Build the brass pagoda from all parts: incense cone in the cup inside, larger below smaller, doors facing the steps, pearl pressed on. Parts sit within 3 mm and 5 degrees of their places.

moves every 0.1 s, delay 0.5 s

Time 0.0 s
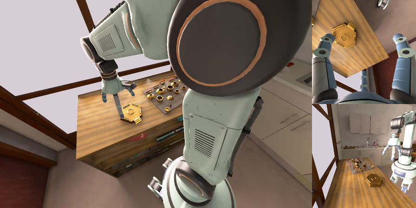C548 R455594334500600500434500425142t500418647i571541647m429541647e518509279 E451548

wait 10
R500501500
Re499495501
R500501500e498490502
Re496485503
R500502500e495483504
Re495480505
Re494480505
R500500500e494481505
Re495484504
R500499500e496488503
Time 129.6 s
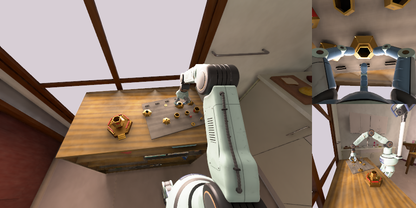C550 R551669390500600501407500536047t500468632i527516632m474516633e550556320 E494550

Rt500500499i499499500m501500500
Rt500502499i496498499m504498499
Rt500504499i494496499m506497499
Rt500503500i496498500m504498500
Ri496498500
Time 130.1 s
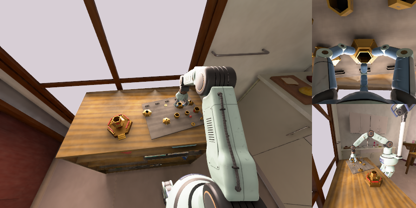C550 R551672390500600500407500536043t500469634i525514632m475514632e550558321 E494550

Rt500506498i492495496m508496496
Rt500510496i486492492m513492492
Rm514492492
R500501499t500510496i485492492m515492492
R497496498m515493492
R492490496
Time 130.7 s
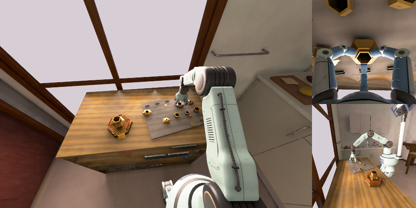C550 R551673390500600501407500536034t500473631i521512631m479512631e550558321 E494550

R480485492500499500500
R468483487500498500500
R458484482500498500500
R451486480499498500500
R449487479499498500500
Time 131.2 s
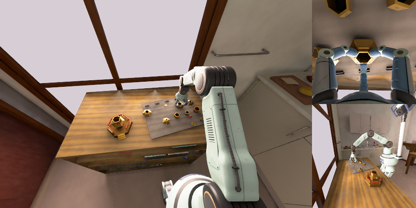C550 R550672389500600500407500536031t500475631i520511631m480510631e549557320 E494550

R449486479500498500500
R450486479500497500500
R450487478
R450487479500498501500
R450487479500497501500
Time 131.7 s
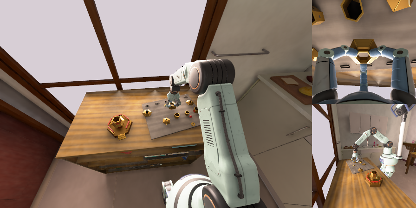C550 R527664380500600500405500532031t500475631i520511631m480510631e537547313 E494550

R450488479
R449488479499498500500
R449487479500497500500
R449488478500497500500
R450489479500498501500
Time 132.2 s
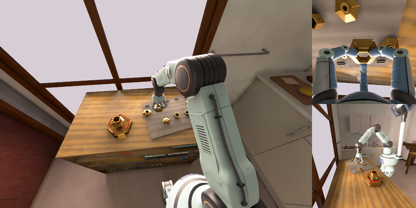C550 R502657370500600501404500529031t500475631i520511631m480510631e527542306 E494550

R450490479500498501500
R450490479500497501500
R450492479
R449493478499498500500
R451494479499497500500i485493490m516494490
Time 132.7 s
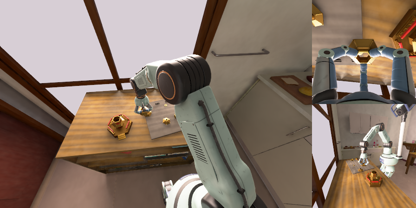C550 R474651358501600501403501524031t500475631i520511631m480510631e515540299 E494550

R456497482
R463498485500498501500
R476499490
R488500494
R496501498
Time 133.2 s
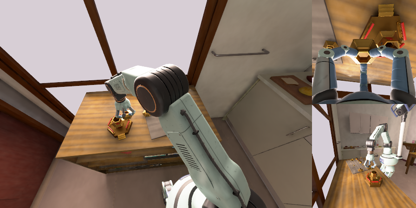C550 R444647346501600500402501519031t500475631i520511631m480510631e499544292 E494550

R499502500
R501502500
R501501500
hold
hold
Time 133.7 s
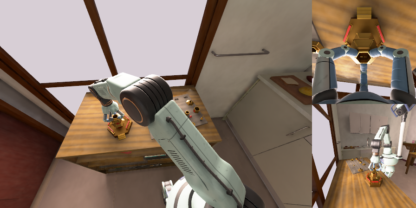C550 R432647341500600500402500518031t500476631i520511631m480511631e493549290 E494550

R499500501
hold
R499502502
R499503503
R500504502499501500500
R500504500
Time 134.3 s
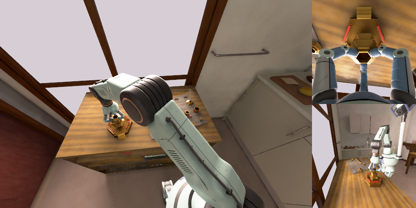C550 R432648341500600500402500518031t500476631i520511631m480511631e493549291 E494550

R500504500500500500500
R500503500
R500502500
R500502500
hold
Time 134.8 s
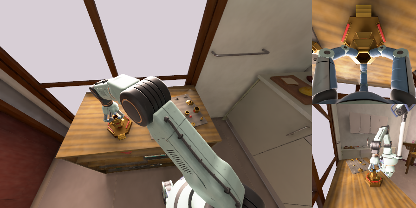C550 R432649342500600499402500518031t500476631i520511631m480511631e492551292 E494550

hold
Rt500505498i491496496m509497496
R500501500t500500501i499500500m501500500
R500500500t500498500i502501500m498501500
R500499500t500496500i503502500m497502500
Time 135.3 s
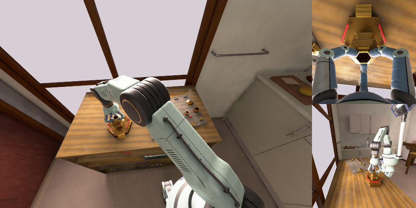C550 R432651342500600500402500518032t500475632i521511632m480511631e492552292 E494550

R500496500t500492501i508505502m492505502
R500491500t500491503i509505503m491506503
R503489500t500495503i506504503m494504503
R509488502500501500500
R522490505500502500500
R535493508500503500500
R546496511500504500500
R552499512500504500500
R554502513500504500500
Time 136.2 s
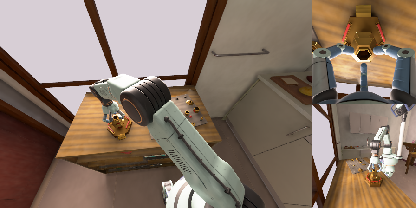C550 R433647342500600499402500518052t500466634i529517634m471517634e494549291 E494550

R554504513500504499500
R555505513500504499500
R554506513500504499500
R555507512500505499500
R554507512500505499500
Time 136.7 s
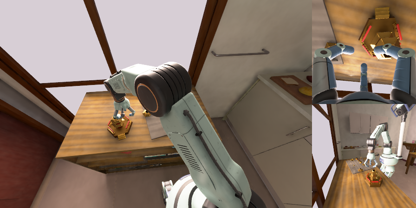C550 R455645347499600500403499524052t500466635i529517635m471517635e507538292 E494550

R554508513500504500500
R554509513500504500500
R554509513500504499500
R555509513501504499500
R554509512501505499500
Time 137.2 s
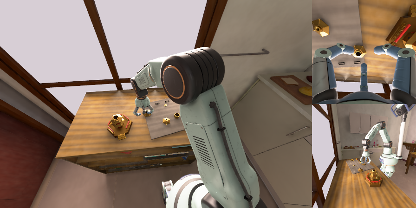C550 R482648353500600500405500531052t500466635i529517635m471517635e519533295 E494550

R554509512500505499500
R555510513500504499500
R554510513500504500500
R554510513500504500500
R555509513501504499500
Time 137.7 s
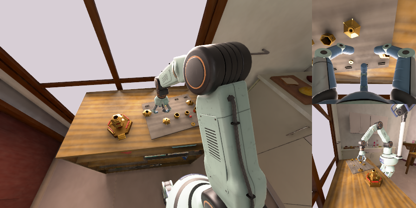C550 R514653361499600500408499540052t500466635i529517635m471517635e534532300 E494550

R554509512501505499500
R554509513500505499500
R554509513500504499500
R553508512500504500500
R548507511501504500500
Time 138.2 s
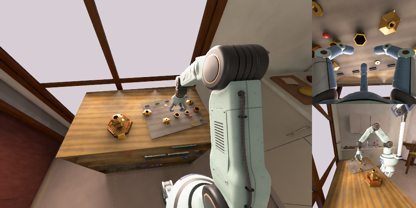C550 R544658368499600500412500547052t500466635i529517635m471517635e548536305 E494550

R541507509501503499500
R526505506500502499500
R513504503
R504504502
R501504500
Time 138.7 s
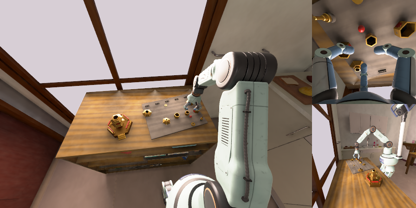C550 R573663374499600500416499554052t500466635i529517635m471517635e562543311 E494550

R500503500
hold
hold
hold
R500501499
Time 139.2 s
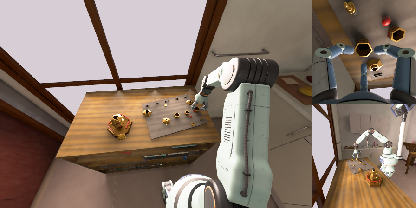C550 R583665376500600500417500556052t500466635i529517635m471517635e566547313 E494550

R500503498500501500500
R501506497
R501509496
R501511498
R500511499
R500509499
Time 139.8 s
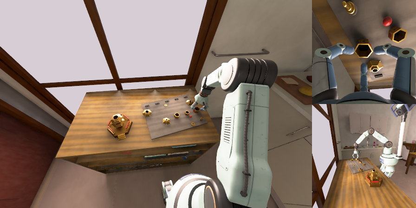C550 R583666376500600500417500556052t500466635i529517635m471517635e566547313 E494550

R500507500
hold
hold
hold
hold
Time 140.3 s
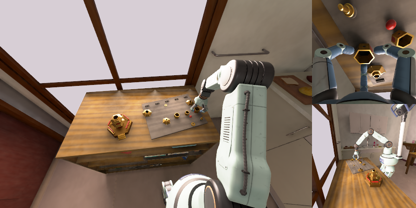C550 R584671375500600500418500557052t500466635i529517635m471517635e567549314 E494550

Rt500506498i496497498m504498498
hold
Rm504498498
Rt500501499i497499499m504498499
Ri495498500m505497500
Rt500497501
Rt500497501i498499499m502499499
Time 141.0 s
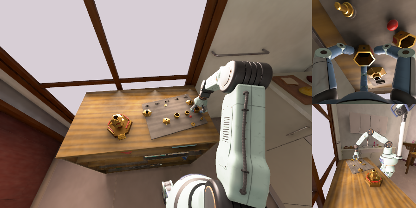C550 R584672375500600500418500557048t500469634i528516634m472516634e567550315 E494550

Rt500501499i495497496m505498496
Rt500505497i491495494m509496494
Rt500507497i490495494m510495494
R500500500t500505498m509496496
hold
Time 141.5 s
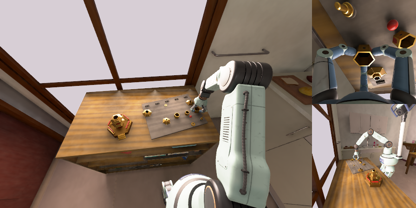C550 R584672375500600500418500557041t500470633i524513634m476513633e567550315 E494550

R500497500
R499493500
R494488498500499500500
R486485496500496500500
R473483494500493500500
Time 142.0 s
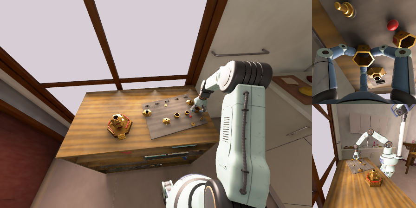C550 R584673375500600500418500557038t500471632i523512632m477512631e567550315 E494550

R460482492500489500500
R452483489500487500500
R448484488500485500500
R448486488499485500500
R448487488499486500500
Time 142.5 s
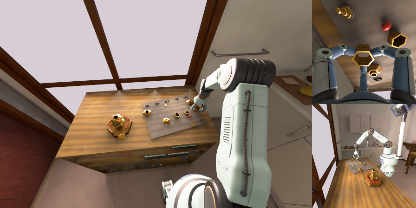C550 R579667374500600500415500553038t500471633i523512631m478512631e563544311 E494550

R447488487499485501500
R447488487500485501500
R448489488500485500500
R448489488500485500500t500506498i493495497m507495496
R447489488499485501500
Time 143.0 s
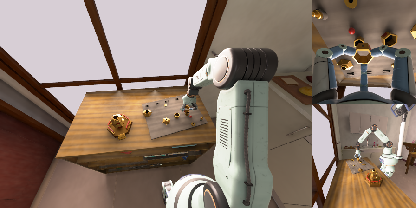C550 R553659368501600500405501530038t500470633i522513631m478513631e549535305 E494550

R447489488499486501500
R447490488500486501500
R449491488500486500500
R448491488500485500500
R448492488500485501500
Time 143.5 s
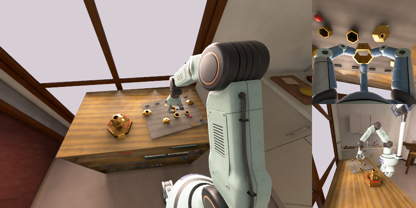C550 R524653361501600501400501502038t500470633i522512631m478512631e536531299 E494550

R447492488499485501500
R447492488499485500500
R448492488500485500500
R447492487500486501500
R449493488500486501500
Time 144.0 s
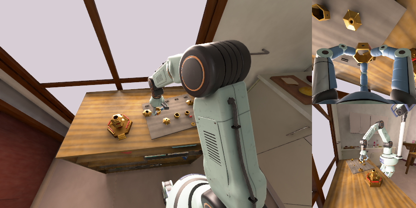C550 R496648355501600501403501475038t500470633i522512632m478512631e524531294 E494550

R448494488500485501500
R448495488500485501500
R448496488500485500500
R451497489500486500500
R457499490500488501500
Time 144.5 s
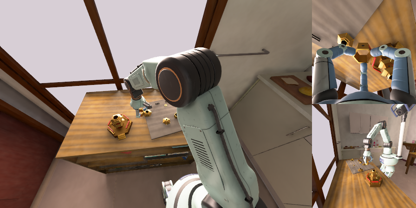C550 R467643349501600500414501450038t500470633i522512632m478512631e511535291 E494550

R469500492500492501500t500506496m507494496
R482500496500495501500
R492501498
R498502500
R500503500
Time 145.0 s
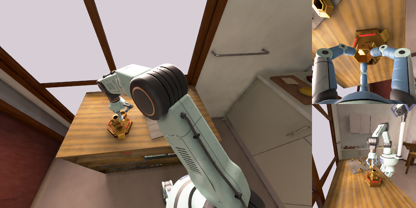C550 R439641342501600500431501428038t500470633i522512632m478512631e497544289 E494550

R500502500
R500502500
hold
hold
R500501501499499500500
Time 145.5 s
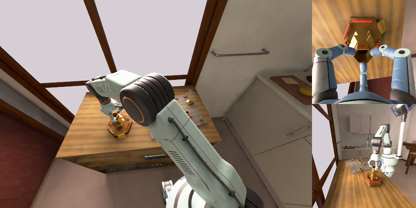C550 R432642341500600500435500424038t500470632i522512632m478512631e494547289 E494550

R499502501
R498503502498500499500
R498504502498500499500
R499503502499499500500
R500503500
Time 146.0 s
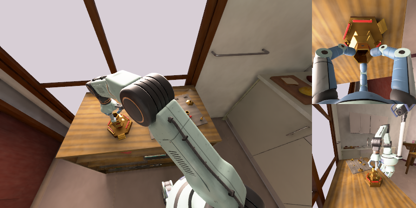C550 R432642341500600500436500424038t500470632i522512632m478511631e494547290 E494550

R500503500t500506498i494495497m506495497
R500503500
R500503500
R500503500
hold
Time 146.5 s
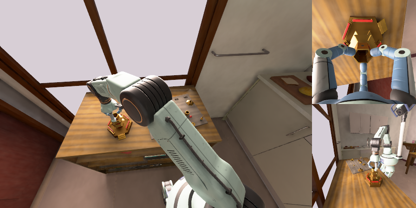C550 R431644341501600498437499423038t500470632i522512632m478511631e493550291 E494550

hold
Rt500503499i497497499m503497499
R500501500t500500501i499500500m501500500
Rt500498503i502501500m498501500
R499500500t500498503i502502500m497501500
R499496500500501499500i502501500m498501500
R499491499500503499500
R497489496501507500500i502501500m498501500
R496490494501511500500t500501498i503503502m497503502
R495492493501514499500m497503502
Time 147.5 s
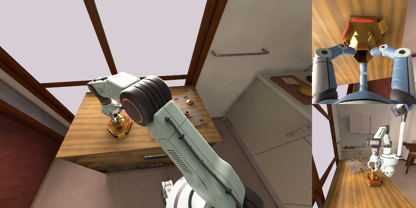C550 R431645342500600498437499423041t500468634i524512632m477512631e492550291 E494550

R493493492502516498500t500500499
R492494491502517499500i501501500
R493495491502517499500i501501500m499501501
R494497492502517499500
R493499492502517499500
